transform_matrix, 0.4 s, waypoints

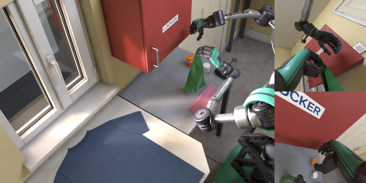R 579 -69 1160, 19 2 -98, 90 -39 17, 40, tips 15 19 125, 21 74 125, 4 75 126, -12 75 121, -28 77 109. L 516 -16 1111, 98 16 -10, -10 -3 -99, 0, tips 15 -42 122, 21 -56 125, 4 -56 124, -12 -52 122, -28 -54 109. Base. Camera -88 1105 2169, 48 -48 -73, -77 -63 -9
right matrix: 0.380 0.904 0.193 0.579 0.920 -0.391 0.017 -0.069 0.091 0.171 -0.981 1.160; gripper: 0.040; thumb: 0.015 0.019 0.125; index: 0.021 0.074 0.125; middle: 0.004 0.075 0.126; ring: -0.012 0.075 0.121; little: -0.028 0.077 0.109
left matrix: 0.161 -0.098 0.982 0.516 -0.987 -0.028 0.159 -0.016 0.012 -0.995 -0.101 1.111; gripper: 0.000; thumb: 0.015 -0.042 0.122; index: 0.021 -0.056 0.125; middle: 0.004 -0.056 0.124; ring: -0.012 -0.052 0.122; little: -0.028 -0.054 0.109
base: 0.000 0.000 0.000

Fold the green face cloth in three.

right matrix: 0.195 0.962 0.193 0.578 0.945 -0.237 0.227 -0.119 0.264 0.138 -0.955 1.136; gripper: 0.045; thumb: 0.015 0.017 0.125; index: 0.021 0.077 0.125; middle: 0.004 0.077 0.126; ring: -0.012 0.076 0.121; little: -0.028 0.079 0.109
left matrix: 0.121 -0.252 0.960 0.522 -0.990 -0.096 0.100 -0.011 0.067 -0.963 -0.261 1.120; thumb: 0.016 -0.045 0.121; index: 0.021 -0.053 0.123
